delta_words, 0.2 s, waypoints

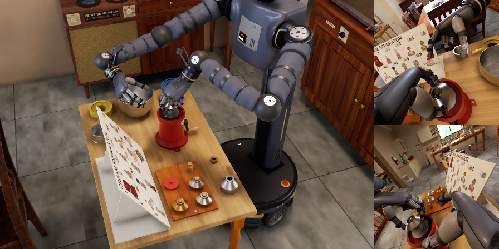R -174 1006 1330, 86 50 -8, -9 0 -100, 89, tips 15 -5 124, 23 99 125, 6 99 125, -10 40 66, -21 39 59. L -68 1038 1319, -9 98 18, 82 -3 58, 50, tips 15 -13 124, 24 -79 125, 6 -78 125, -10 -42 56, -22 -42 51. Base. Camera 1228, 0 66 75, 100 0 0

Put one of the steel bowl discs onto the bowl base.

R right 0 close 1t500500500i500500501m500500500r500500500l500500500 L left 1 down 4 away 2 tipaway 0 close 15t500491499i499505500m500505499r500500501l500500500 B500500500
